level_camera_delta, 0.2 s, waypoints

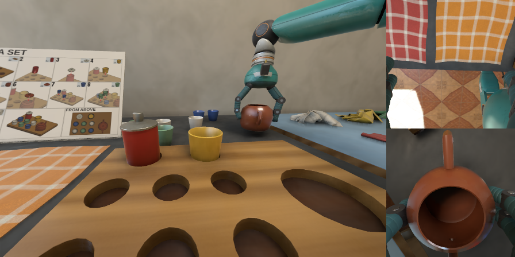R 196 80 395, -7 98 -20, -95 -1 30, 84, tips 0 -52 145, 12 49 147, -12 49 147. L -386 -126 75, 0 100 0, 99 0 10, 126, tips 0 75 145, 12 -74 147, -12 -74 147. Base. Head -6 17. Camera 942, 0 29 96, 100 0 0

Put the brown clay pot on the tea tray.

R499473491500499500485t500524498i500480499m500480499 L500500500 B500500500 E500500
